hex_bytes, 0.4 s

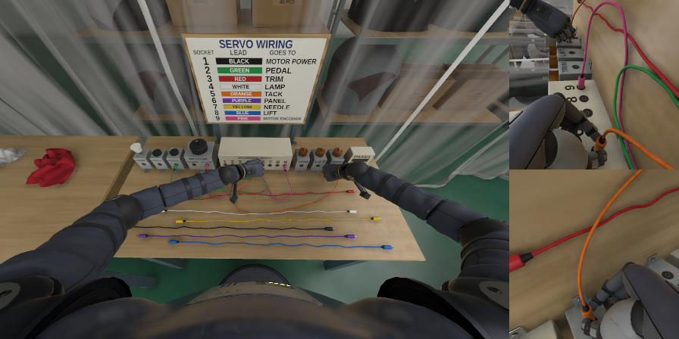R 383 656 467, 49 49 72, -72 70 2, 2, tips 14 35 124, 16 58 125, 7 44 65, -10 42 58, -22 41 53. L 3 652 470, 1 70 72, -100 5 -4, 2, tips 14 -34 125, 16 -58 126, 6 -44 66, -10 -42 59, -21 -41 53. Base. Head 0 54. Camera 698, 0 81 58, 100 0 0

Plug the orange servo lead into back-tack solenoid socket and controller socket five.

7F57F97FD800800800FFF8148917BB8257777B48018007E88018107E67FF80F7F27F9801814800800800FEE82173079D8378D478D8017F37E58017F37E17FB7F47E7800800800800800
